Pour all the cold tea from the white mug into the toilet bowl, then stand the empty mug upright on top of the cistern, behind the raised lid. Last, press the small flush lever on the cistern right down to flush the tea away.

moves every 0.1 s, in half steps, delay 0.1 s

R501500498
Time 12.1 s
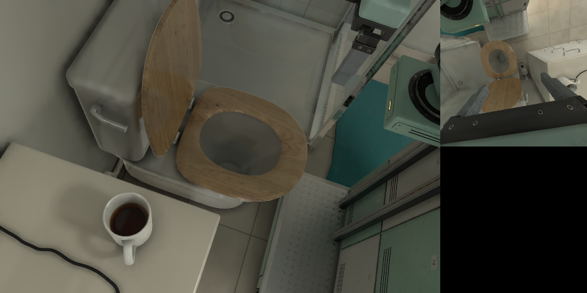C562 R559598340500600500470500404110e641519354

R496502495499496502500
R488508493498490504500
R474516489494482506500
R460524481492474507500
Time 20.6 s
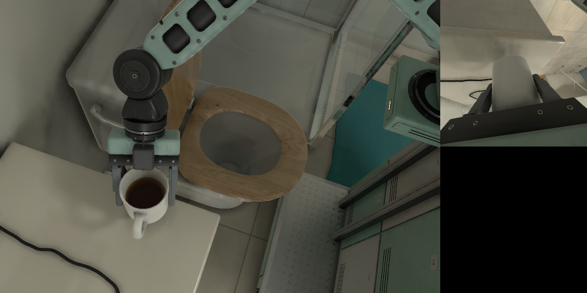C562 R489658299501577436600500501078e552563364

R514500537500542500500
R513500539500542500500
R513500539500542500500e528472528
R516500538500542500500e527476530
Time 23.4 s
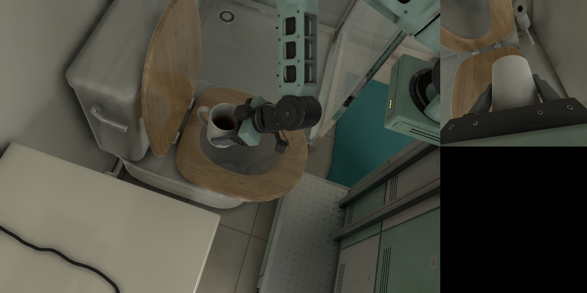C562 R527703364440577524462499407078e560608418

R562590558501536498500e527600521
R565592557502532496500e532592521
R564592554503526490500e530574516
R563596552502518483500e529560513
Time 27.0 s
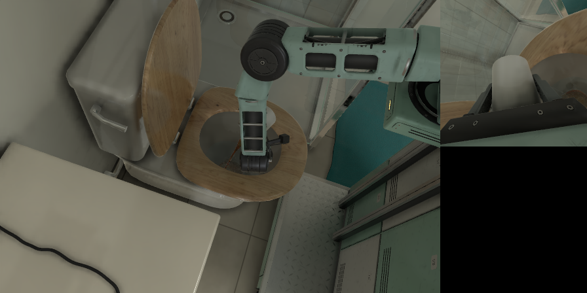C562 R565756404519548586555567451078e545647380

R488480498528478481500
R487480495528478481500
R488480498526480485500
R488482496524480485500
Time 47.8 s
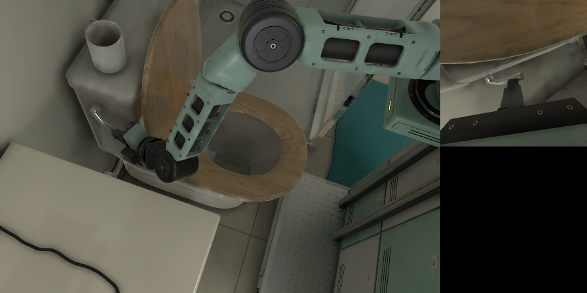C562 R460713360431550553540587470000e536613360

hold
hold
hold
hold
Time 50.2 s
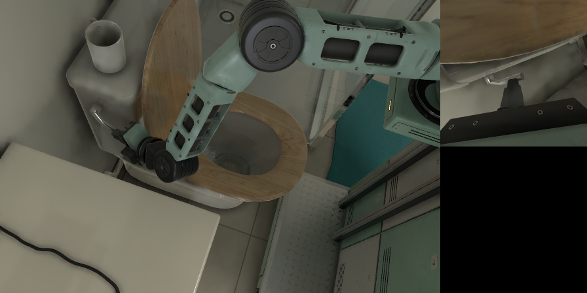C562 R460713360431550553540587470000e536613360

hold
hold
hold
hold
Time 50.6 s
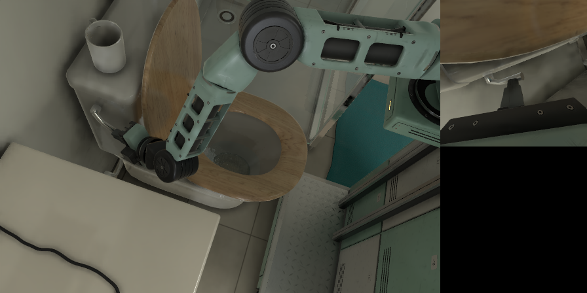C562 R460713360431550553540587470000e536613360

hold
hold
hold
hold
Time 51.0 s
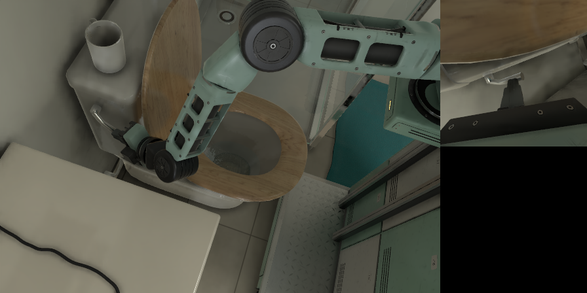C562 R460713360431550553540587470000e536613360

hold
hold
hold
hold
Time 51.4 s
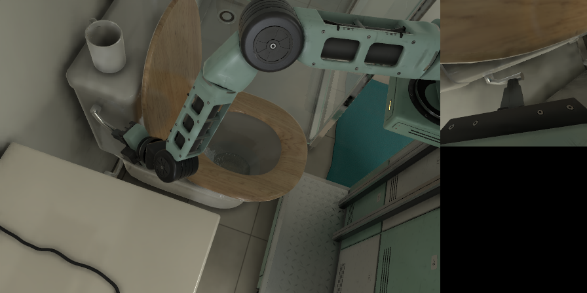C562 R460713360431550553540587470000e536613360

hold
hold
hold
hold
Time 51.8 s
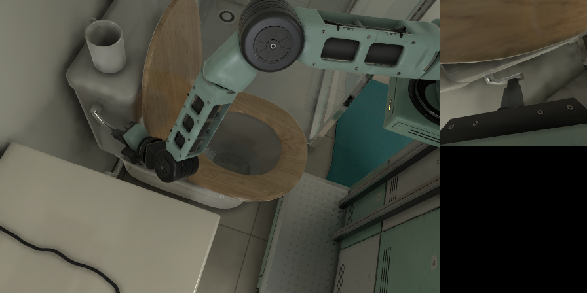C562 R460713360431550553540587470000e536613360

hold
hold
hold
hold
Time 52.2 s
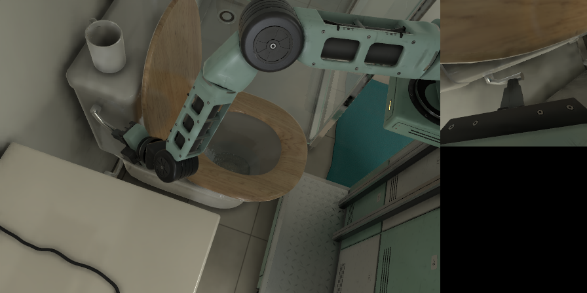C562 R460713360431550553540587470000e536613360

hold
hold
hold
hold
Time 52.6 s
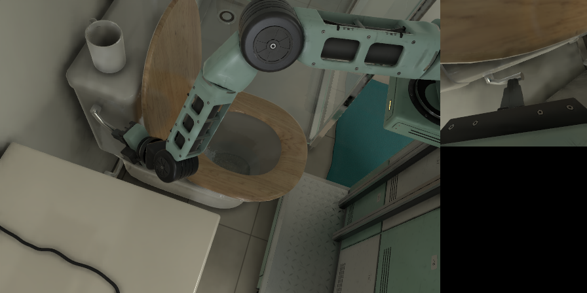C562 R460713360431550553540587470000e536613360

hold
hold
hold
hold
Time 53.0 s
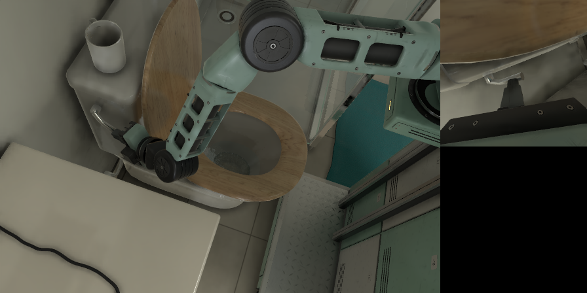C562 R460713360431550553540587470000e536613360

hold
hold
hold
hold
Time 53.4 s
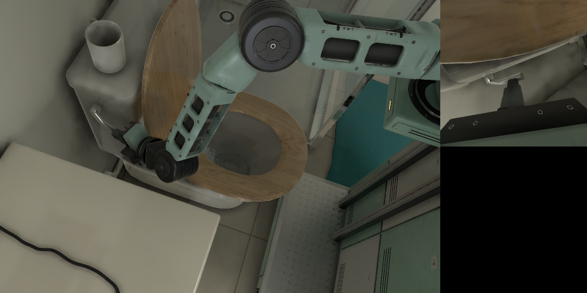C562 R460713360431550553540587470000e536613360

hold
hold
hold
hold
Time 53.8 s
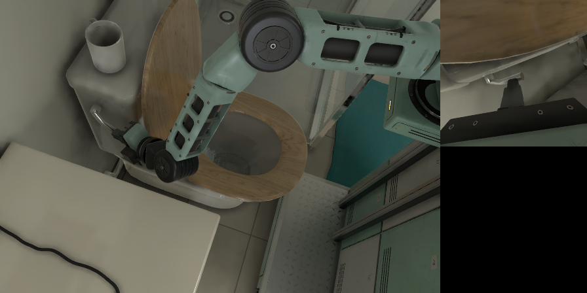C562 R460713360431550553540587470000e536613360

hold
hold
hold
R500492500
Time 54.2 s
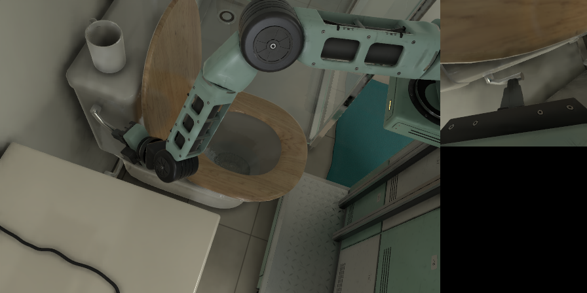C562 R460713360431550553540587470000e536613360

R505478498
R513458498e502462513
R519440494e505446516
R524430493
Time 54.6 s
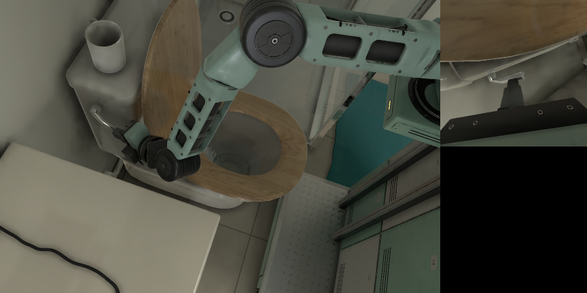C562 R461710359431550552540587470000e536609361

R534428487
R552426480
R568426470500500500540
R579430467500502500540e518428496
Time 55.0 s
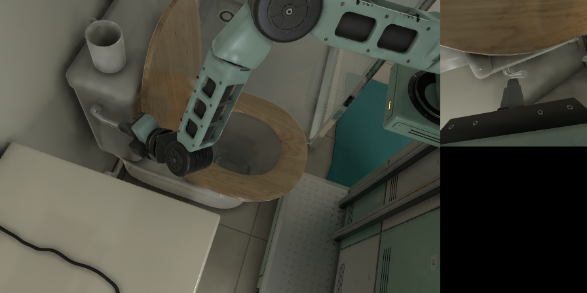C562 R467697357431550552540587470000e538596363

R582436465500502500540e519434494
R578446469500502500540e517444493
R569452473500500500540e516452491
R552464480500500500540
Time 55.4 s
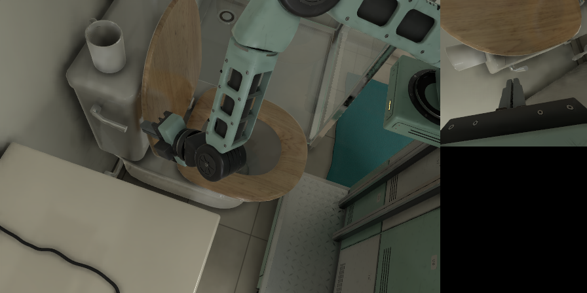C562 R482684351431550552540586470018e542583362

R534476487502500501540
R519488494502502501540
R509494496500502500529
hold
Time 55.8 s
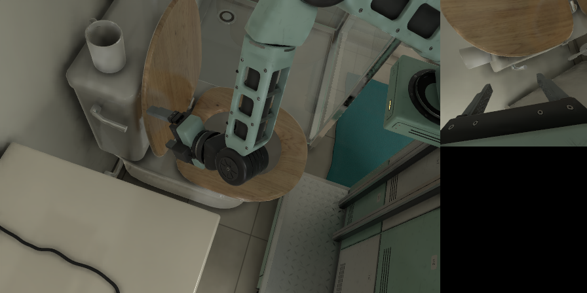C562 R490680348431550552540587470098e543578360

R501498498
hold
hold
hold
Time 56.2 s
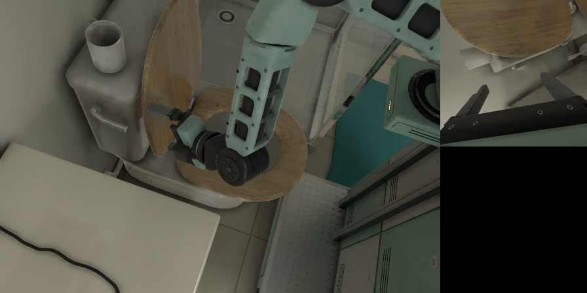C562 R490679348431550552540586469110e543577360

hold
hold
hold
hold
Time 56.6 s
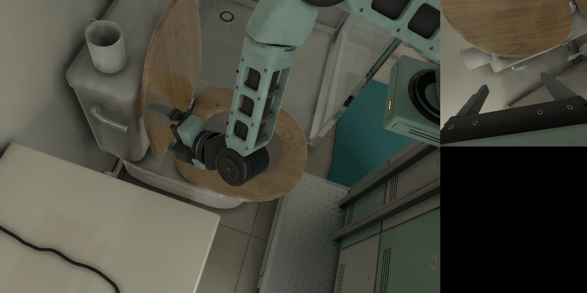C562 R490679348431550552540586469110e543577360

hold
hold
hold
hold
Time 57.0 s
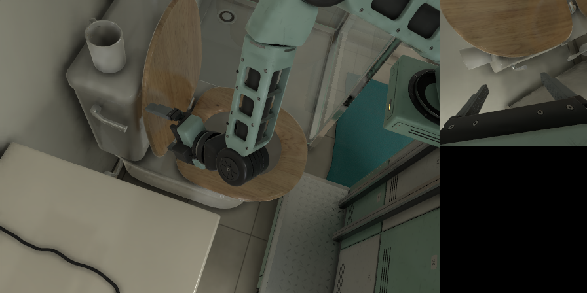C562 R490679348431550552540586469110e543577360

hold
hold
hold
hold
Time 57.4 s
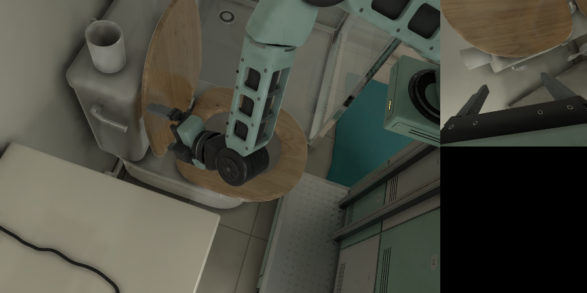C562 R490679348431550552540586469110e543577360

done
